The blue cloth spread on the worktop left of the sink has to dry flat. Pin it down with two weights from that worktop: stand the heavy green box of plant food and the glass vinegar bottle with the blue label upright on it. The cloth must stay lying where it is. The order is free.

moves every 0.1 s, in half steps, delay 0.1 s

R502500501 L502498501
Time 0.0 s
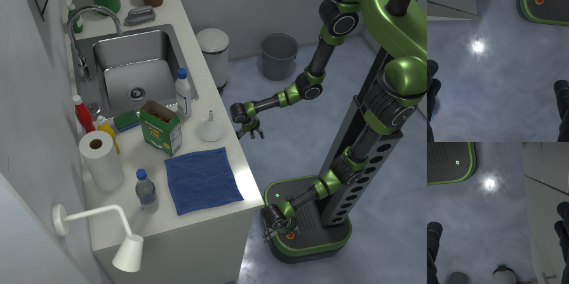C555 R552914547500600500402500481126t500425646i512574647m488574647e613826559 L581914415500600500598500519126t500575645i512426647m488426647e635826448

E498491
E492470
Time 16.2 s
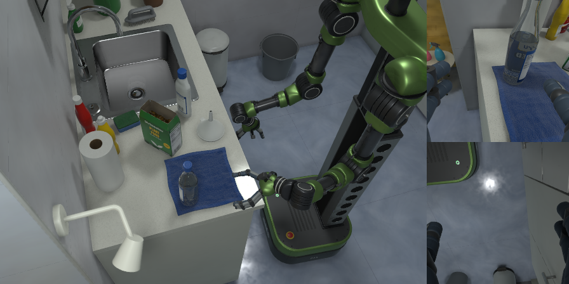C555 R552914547500600500402500481126t500425646i512574647m488574647e613826559 L525815418406534497497500600107t500563646i512439647m488439647e642827452

hold
L502500501
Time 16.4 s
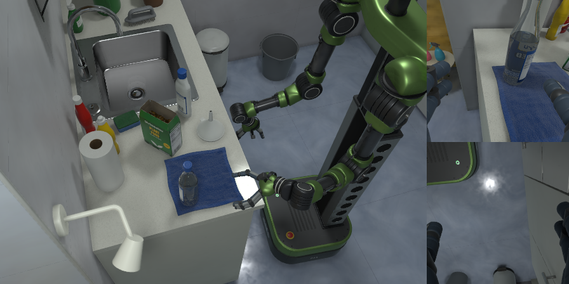C555 R552914547500600500402500481126t500425646i512574647m488574647e613826559 L525815418406534497497500600107t500563646i512439647m488439647e642827452

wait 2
R506490502500510506500t500505500i500495500m500495500
R509478504499522512500
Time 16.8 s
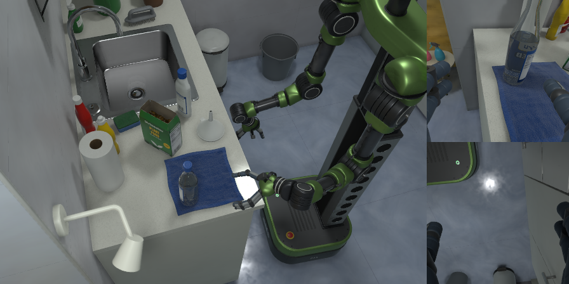C555 R552914547500600500402500481126t500425646i512574647m488574647e613826559 L525815418406534497497500600107t500563646i512439647m488439647e642827452

R514456508499540518500
R516434508498556524500t500504500i500496500m500496500
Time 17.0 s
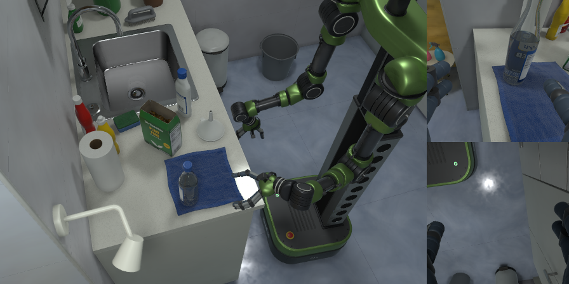C555 R552913547497600500401497487124t500429646i512570647m488570647e616826559 L525815418406534497497500600107t500563646i512439647m488439647e642827452

R516404508495572528500t500504500i500496500m500496500
R511380507492582531500t500504501i500498501m500498501
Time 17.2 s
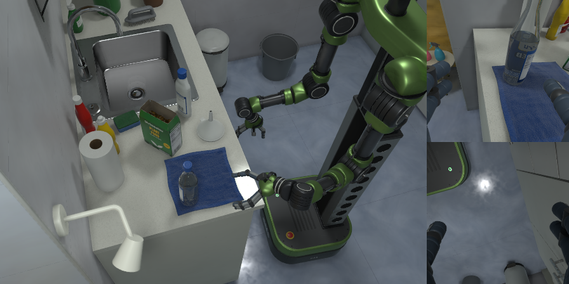C555 R553907548490600501401490503120t500431646i512568647m488568647e623827560 L525815418406534497497500600107t500563646i512439647m488439647e642827452

R501362504489586528500t500516503i500489502m500489502
R487356501483582525500t500504501i500497501m500497501
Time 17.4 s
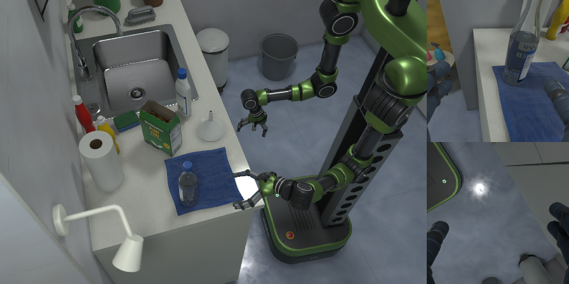C555 R554897548481598502406481527115t500434646i512565647m488565647e633826561 L525815418406534497497500600107t500563646i512439647m488439647e642827452

R474354497480576520500t500514502i500488502m500488502
R462356494479570517500t500493498i500505498m500505498
